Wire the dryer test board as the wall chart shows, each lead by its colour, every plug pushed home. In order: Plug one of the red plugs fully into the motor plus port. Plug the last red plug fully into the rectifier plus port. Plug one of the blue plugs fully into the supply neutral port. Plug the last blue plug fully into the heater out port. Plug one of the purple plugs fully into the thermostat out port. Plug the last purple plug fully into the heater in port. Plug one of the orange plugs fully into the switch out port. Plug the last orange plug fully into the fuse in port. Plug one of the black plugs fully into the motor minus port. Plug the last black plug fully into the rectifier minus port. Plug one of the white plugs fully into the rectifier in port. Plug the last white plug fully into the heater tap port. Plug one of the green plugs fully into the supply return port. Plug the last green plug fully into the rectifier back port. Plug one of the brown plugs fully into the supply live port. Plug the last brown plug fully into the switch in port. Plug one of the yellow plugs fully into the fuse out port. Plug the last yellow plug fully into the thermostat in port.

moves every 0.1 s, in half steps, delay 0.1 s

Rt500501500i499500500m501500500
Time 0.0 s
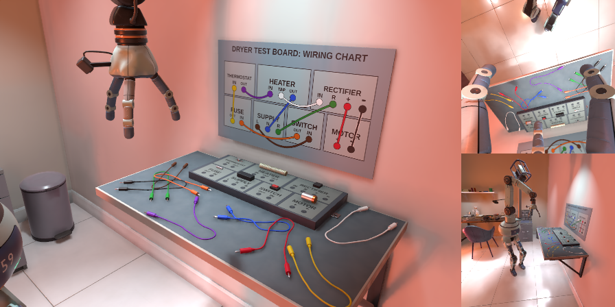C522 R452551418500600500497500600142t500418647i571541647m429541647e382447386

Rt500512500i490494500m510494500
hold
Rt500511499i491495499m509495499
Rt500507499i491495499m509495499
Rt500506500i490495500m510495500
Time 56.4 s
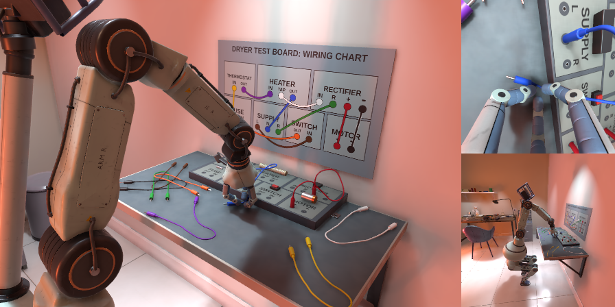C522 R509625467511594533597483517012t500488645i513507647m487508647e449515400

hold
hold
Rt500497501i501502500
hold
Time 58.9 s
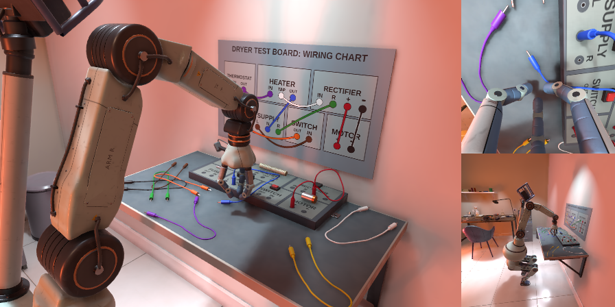C522 R505616462500600500598500519021t500481647i516509647m484509647e452517404

R493496510500522508500
R492496512500526511500
R489496512500530511500
R489496512500530511500
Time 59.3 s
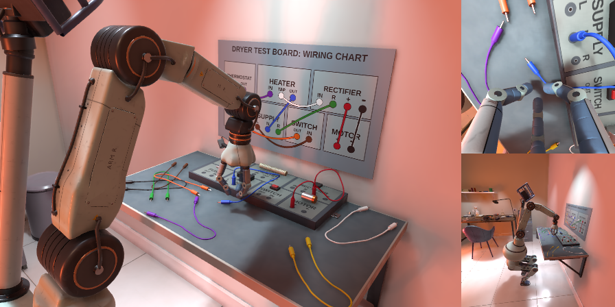C522 R503615464494600501600506504021t500481647i516509647m484509647e454518405

R489498512500530511500
R490498513500528511500
R492498512500524511500
R495500506502518507500
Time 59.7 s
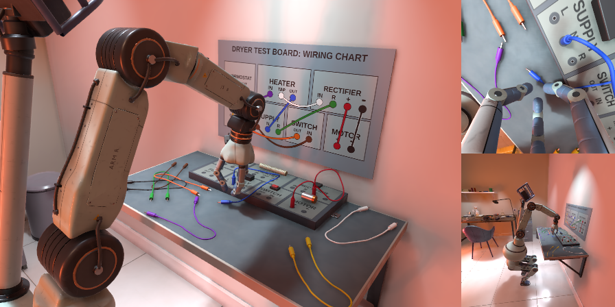C522 R501614467485599503597515481021t500481647i516509647m484509647e455519407

R496500504502512504500
hold
hold
hold
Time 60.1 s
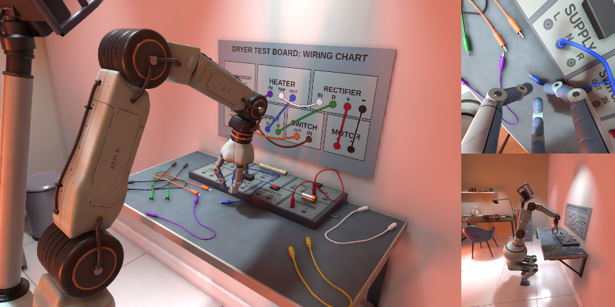C522 R500614468482598506594519472021t500481647i516509647m484509647e456519407

R497508500t500503498i496498498m504498498
R494516500t500507497i492495496m508496496
R492526500499502501500t500502499i497498499m503499499
R492534500t500503499i495497498m505498498
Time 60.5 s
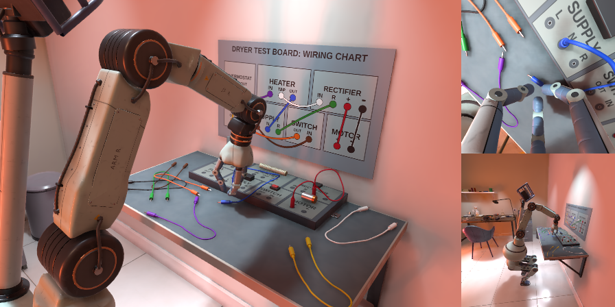C522 R499617468482598505594519472012t500485645i511507645m488507644e456519407

R492534500t500497502i504502502m496502502
R494526500
R497520500m496502502
R500516500
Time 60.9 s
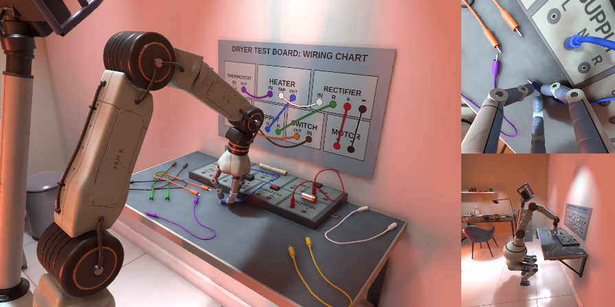C522 R498623468481598505594519471015t500484646i513507646m486508646e457520409

R500512500
R500510500
R497508500
R497506500500502503500
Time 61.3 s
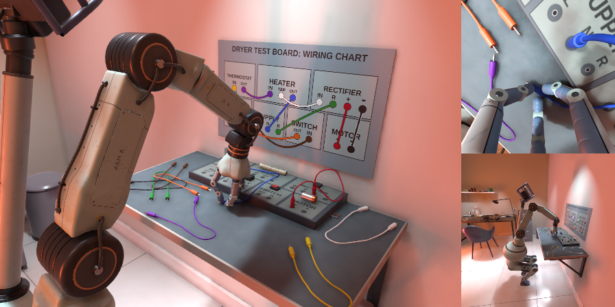C522 R497625468481598505594519472017t500484646i514508646m486508646e458521410

R496506502500502506500
R496506502503500506500
R497506500502500504500t500498501
R500506500502500504500t500497502
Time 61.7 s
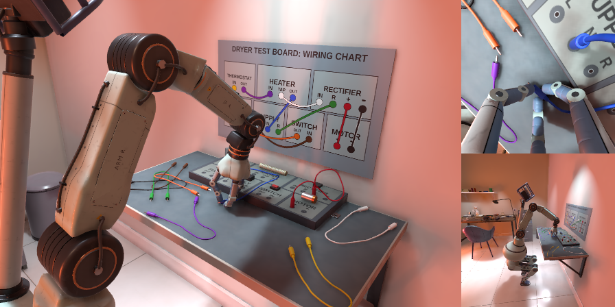C522 R496625469478597507593523471017t500484646i515508646m486508646e459521410

R499506501502500504500
R500504500500500503500i496498500m504498500
R500506500500500506500t500497501
R499506501502500507500t500498501i496498500
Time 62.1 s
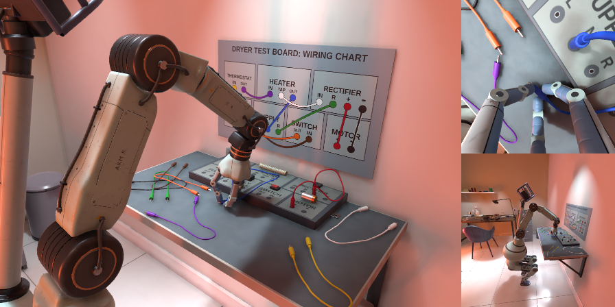C522 R496625469475596507592526472015t500484646i514508647m487508646e459521410

R497506500503500511500i500501500m504498500
R497508500503500514500t500501500i497498499m502499499
R497508500t500505498i493496496m506496496
Rt500506498i492495496m507496496
